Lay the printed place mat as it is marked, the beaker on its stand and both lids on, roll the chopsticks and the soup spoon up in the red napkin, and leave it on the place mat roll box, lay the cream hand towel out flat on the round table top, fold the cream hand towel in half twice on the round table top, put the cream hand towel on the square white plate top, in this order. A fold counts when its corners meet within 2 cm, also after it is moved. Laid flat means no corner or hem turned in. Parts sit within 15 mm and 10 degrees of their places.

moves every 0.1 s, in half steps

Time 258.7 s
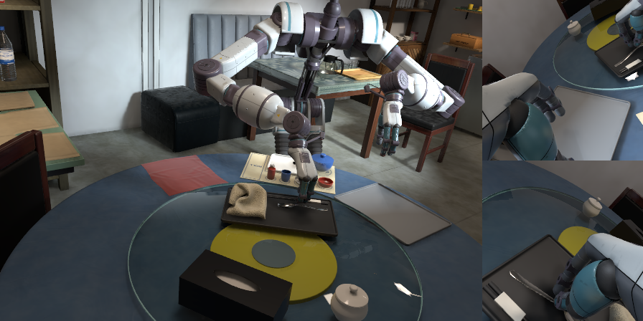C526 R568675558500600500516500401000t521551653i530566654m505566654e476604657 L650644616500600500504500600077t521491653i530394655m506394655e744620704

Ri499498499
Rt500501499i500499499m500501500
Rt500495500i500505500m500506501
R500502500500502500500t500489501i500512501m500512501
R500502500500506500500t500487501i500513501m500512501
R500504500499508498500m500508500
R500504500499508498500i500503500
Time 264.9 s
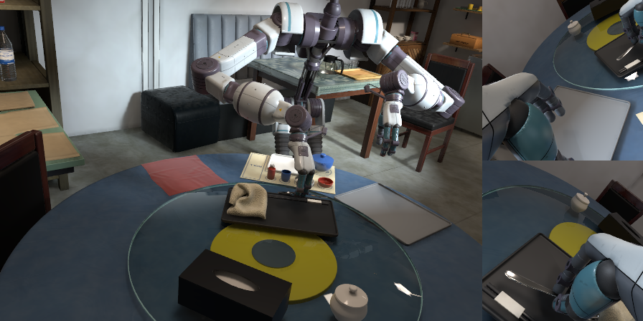C526 R566670562500600499504499400001t522546654i531567655m506569654e473603659 L650644616500600500504500600077t521491653i530394655m506394655e744620704

R485464529
R482468531
R476474532503498501500
R464484533503496501500
R451492534500494500500
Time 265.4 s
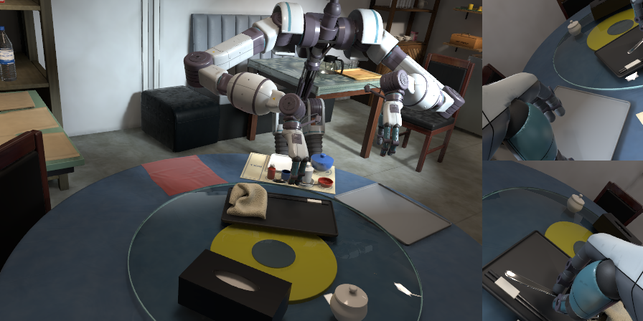C526 R559664570500600500506500400001t522546654i531567655m506569654e466599664 L650644616500600500504500600077t521491653i530394655m506394655e744620704

R442498535500492500500
R439498538502492499500e447468551
R438498536502492499500e450464552
R439500538500492500500
R439502538500492500500
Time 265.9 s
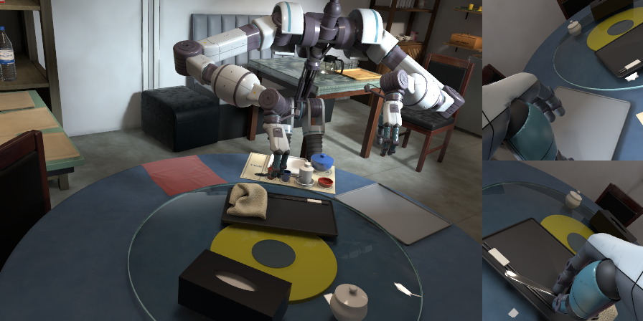C526 R544663579500600499513499401001t522546654i531567655m506569654e453592677 L650644616500600500504500600077t521491653i530394655m506394655e744620704

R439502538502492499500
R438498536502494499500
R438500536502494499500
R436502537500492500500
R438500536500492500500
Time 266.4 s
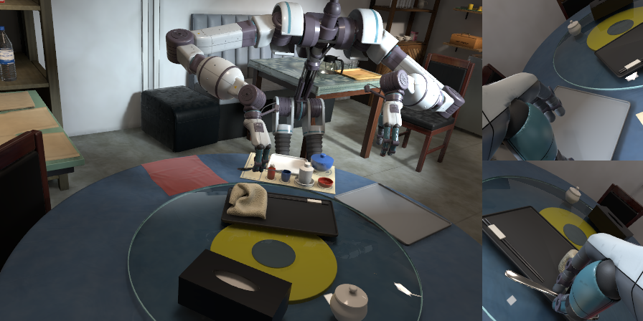C526 R528663588500600499519499402001t522546654i531567655m506569654e443584692 L650644616500600500504500600077t521491653i530394655m506394655e744620704

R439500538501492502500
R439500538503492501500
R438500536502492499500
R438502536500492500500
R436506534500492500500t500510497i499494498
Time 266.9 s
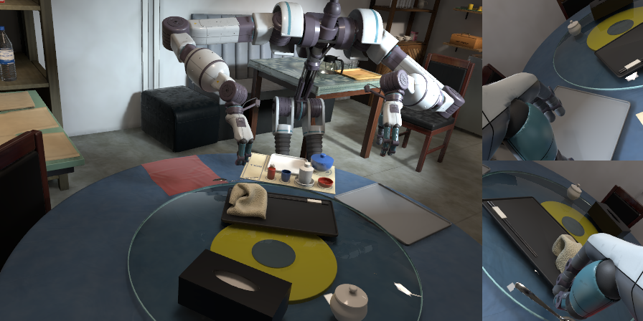C526 R512663598500600499526499403000t522551653i530564654m506565652e436574706 L650644616500600500504500600077t521491653i530394655m506394655e744620704

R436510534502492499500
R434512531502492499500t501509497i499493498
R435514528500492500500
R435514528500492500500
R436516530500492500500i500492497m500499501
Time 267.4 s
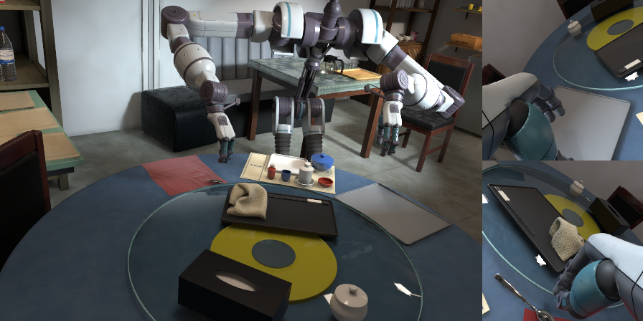C526 R496667605500600499533499406000t521551653i530565655m506565652e432565717 L650644616500600500504500600077t521491653i530394655m506394655e744620704

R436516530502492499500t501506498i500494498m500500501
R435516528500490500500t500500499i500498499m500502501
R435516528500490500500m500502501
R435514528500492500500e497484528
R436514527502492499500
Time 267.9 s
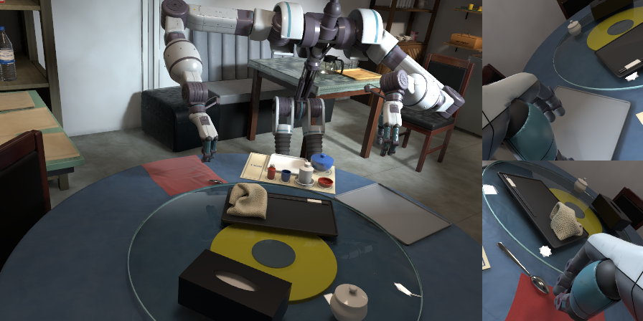C526 R481670612500600499540499408000t521549652i530564654m506567654e431558725 L650644616500600500504500600077t521491653i530394655m506394655e744620704

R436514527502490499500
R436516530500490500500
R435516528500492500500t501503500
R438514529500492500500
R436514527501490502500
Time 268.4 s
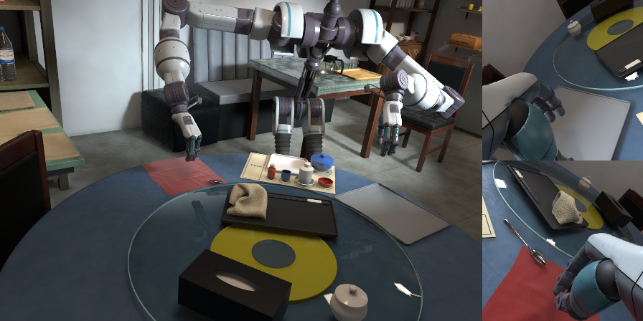C526 R463674620501600499547499412000t521549653i530564654m506567654e431555731 L650644616500600500504500600077t521491653i530394655m506394655e744620704

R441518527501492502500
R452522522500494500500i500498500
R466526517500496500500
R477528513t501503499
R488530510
